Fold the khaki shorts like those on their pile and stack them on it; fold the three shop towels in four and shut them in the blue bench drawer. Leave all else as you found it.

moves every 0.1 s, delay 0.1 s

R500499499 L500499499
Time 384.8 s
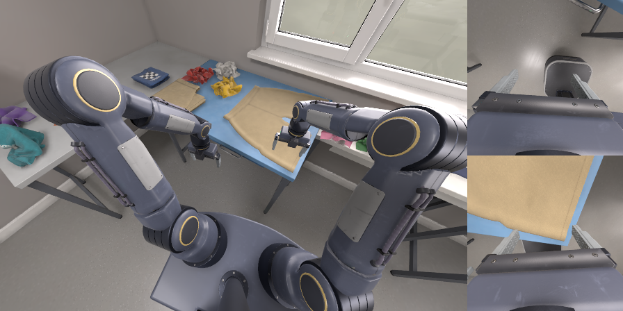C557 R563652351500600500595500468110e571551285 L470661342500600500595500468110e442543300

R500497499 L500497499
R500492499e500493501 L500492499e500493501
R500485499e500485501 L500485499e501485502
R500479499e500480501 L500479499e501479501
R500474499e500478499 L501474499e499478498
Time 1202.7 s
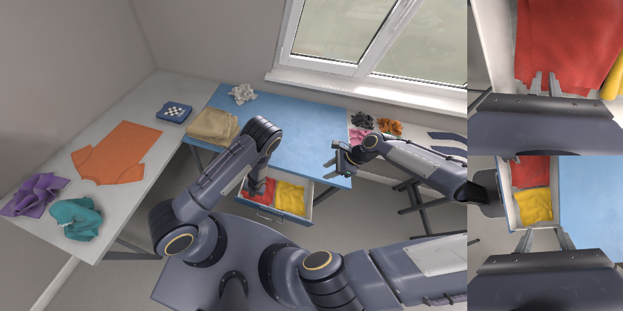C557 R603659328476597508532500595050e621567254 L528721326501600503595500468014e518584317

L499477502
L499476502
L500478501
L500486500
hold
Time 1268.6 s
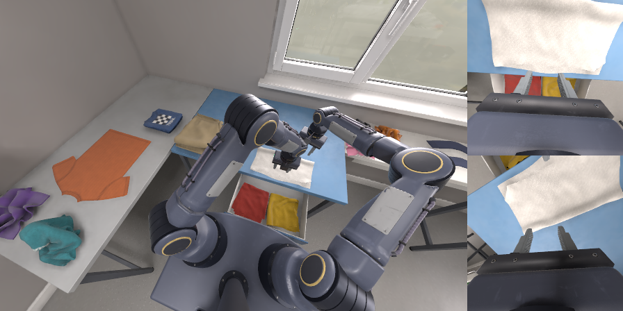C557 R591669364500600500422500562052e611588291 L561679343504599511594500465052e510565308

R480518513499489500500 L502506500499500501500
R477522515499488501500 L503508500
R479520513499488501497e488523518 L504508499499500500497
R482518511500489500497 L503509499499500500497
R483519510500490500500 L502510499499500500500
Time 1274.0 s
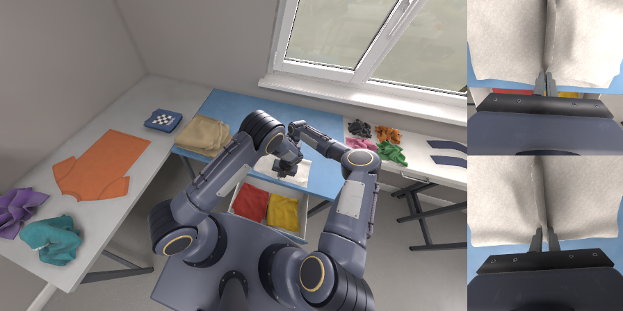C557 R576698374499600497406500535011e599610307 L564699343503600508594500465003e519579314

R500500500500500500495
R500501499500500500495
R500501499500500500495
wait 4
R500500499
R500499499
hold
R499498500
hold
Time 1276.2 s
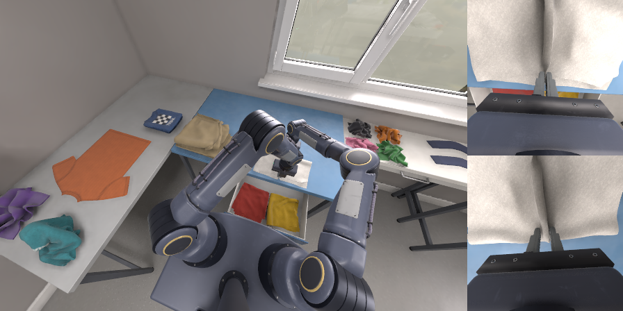C557 R575698375498600496406500535019e598611307 L564699343503600508594500465003e519579313

R499499499501500499508
R499499499500500500500
hold
hold
R499500499
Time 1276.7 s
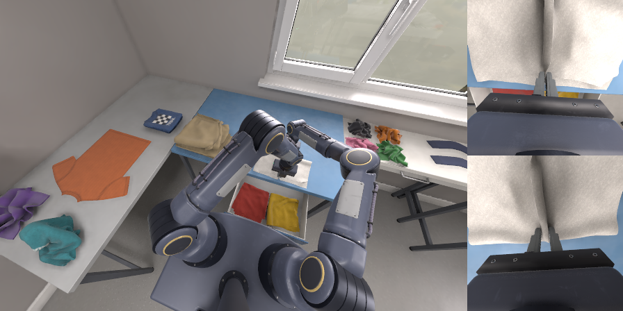C557 R575698375498600497406500535017e598610307 L564699343503600508594500465003e519579313

R499501499
hold
R500501500
hold
R499500499
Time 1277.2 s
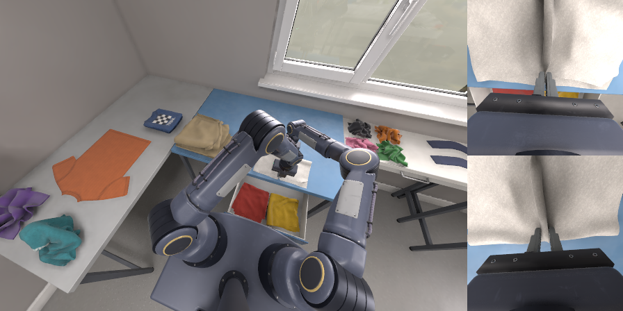C557 R575698375498600497406500535017e598611307 L564699343503600508594500465003e519579313

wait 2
R499500499500500500492
R499500499500500500492
R499500499500500500492
R499500499500500500494
R499500499500500500494
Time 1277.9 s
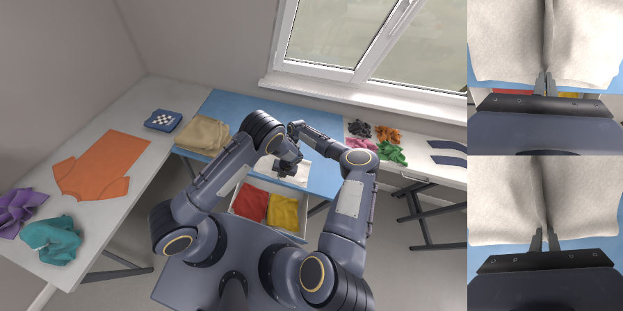C557 R575698375498600497406500535011e598611307 L564699343503600508594500465003e519579313

R499500499500500500494
R499500499500500500495
R500500499500500500495
R500500499500500500495
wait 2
R499499499
R499498499500500499507
R500498499
R501498499500500500510
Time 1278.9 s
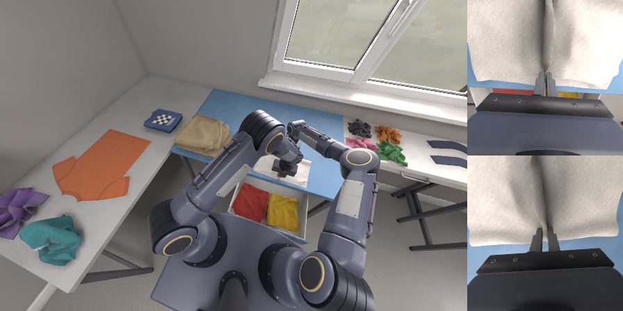C557 R575698375499600497406500535010e598610307 L564699343503600508594500465003e519579313

R502498499500500500504e502505500
R502498499500500500511
hold
R501500499
hold
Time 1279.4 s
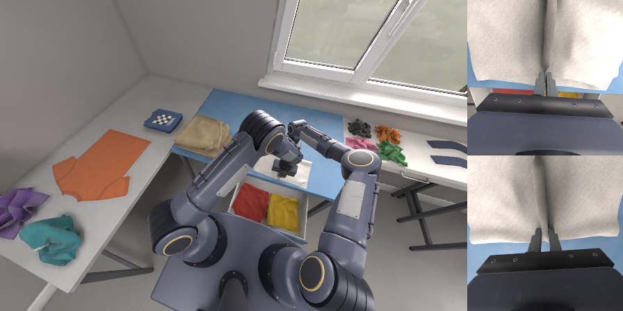C557 R576698374499600497406500535014e599611307 L564699343503600508594500465003e519579313

R500500499
R499501499
hold
R499501499
hold
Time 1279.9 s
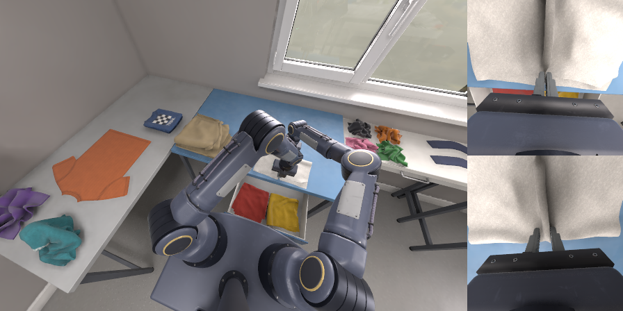C557 R576698374499600497406500535021e599611307 L564699343503600508594500465003e519579313

hold
R499500499500500500490
R499500499500500500490
R499500499500500500490
hold
R499500499500500500490
R499500499500500500494
R499500499500500500494
R499500499500500500494
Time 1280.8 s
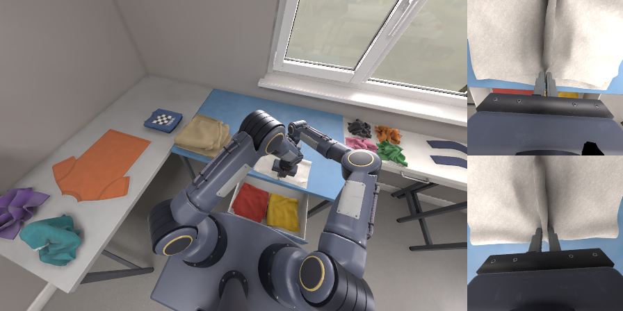C557 R576698374499600497406500535012e599611307 L564699343503600508594500465003e519579313

hold
R500500499500500500495
R500500499500500500495
R500500499500500500495
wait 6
R499499500 L498500498
R499498500 L498499498
R499497499 L499498499
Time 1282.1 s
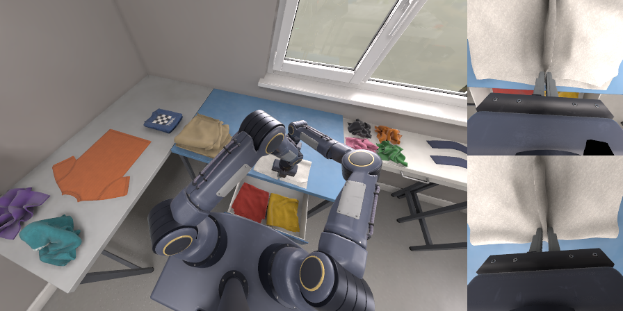C557 R576698374498600497406499535010e599611306 L564699343503600508594500465003e519579313

R499496499 L499497499
R499495500 L500495499
R499495500 L499495499
R499495499 L499495500
R499495499 L499495500
